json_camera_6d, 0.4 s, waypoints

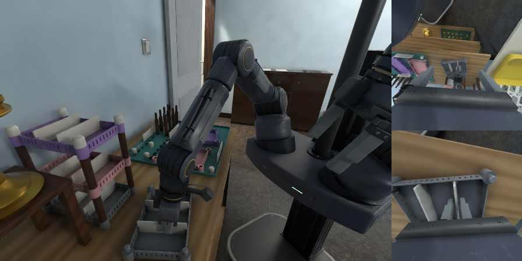R -76 267 520, -14 88 45, -5 44 -89, 17. L 236 28 335, -40 77 50, -29 42 -86, 110. Base. Camera 1273, 0 -90 -43
{"right": {"position": [-0.076, 0.267, 0.520], "rotation": [0.989, 0.148, 0.023, -0.045, 0.445, -0.895], "gripper": 0.017}, "left": {"position": [0.236, 0.028, 0.335], "rotation": [0.872, 0.487, -0.056, -0.289, 0.418, -0.861], "gripper": 0.110}, "base": [0.000, 0.000, 0.000]}

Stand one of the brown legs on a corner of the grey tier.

{"right": {"position": [-0.076, 0.252, 0.513], "rotation": [0.989, 0.147, 0.023, -0.045, 0.443, -0.895], "gripper": 0.017}, "left": {"position": [0.236, 0.028, 0.335], "rotation": [0.872, 0.487, -0.057, -0.289, 0.417, -0.862], "gripper": 0.110}, "base": [0.000, 0.000, 0.000]}
